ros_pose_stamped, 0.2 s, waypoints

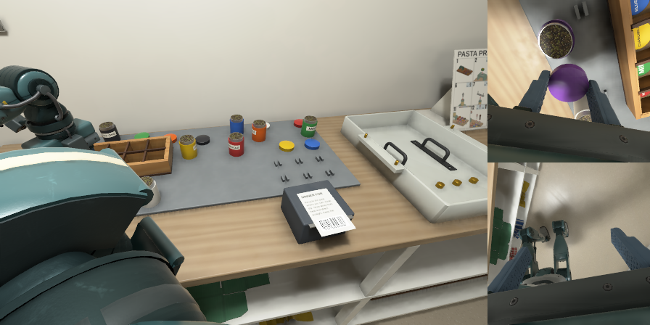R 391 -279 400, 0 0 -100, 0 -100 0, 110. L 102 575 112, 1 0 -100, 93 37 1, 51. Base. Head 45 39. Camera 90 60 454, 55 55 -63, 70 -71 0
right_pose: {position: {x: 0.3913, y: -0.2794, z: 0.4004}, orientation: {x: 1.000, y: 0.000, z: 0.000, w: 0.000}}
right_gripper: {position: 0.1100}
left_pose: {position: {x: 0.1020, y: 0.5749, z: 0.1116}, orientation: {x: 0.562, y: 0.827, z: 0.003, w: 0.007}}
left_gripper: {position: 0.0508}
base: {forward: 0.0000, left: 0.0000, turn_left: 0.000}
head: {pan: 0.779, tilt: 0.679}

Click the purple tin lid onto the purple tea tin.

right_pose: {position: {x: 0.3913, y: -0.2793, z: 0.4005}, orientation: {x: 1.000, y: 0.000, z: 0.000, w: 0.000}}
left_pose: {position: {x: 0.0761, y: 0.5936, z: 0.1121}, orientation: {x: 0.610, y: 0.792, z: 0.002, w: 0.007}}
left_gripper: {position: 0.0396}
base: {forward: -0.0001, left: 0.0000, turn_left: 0.000}
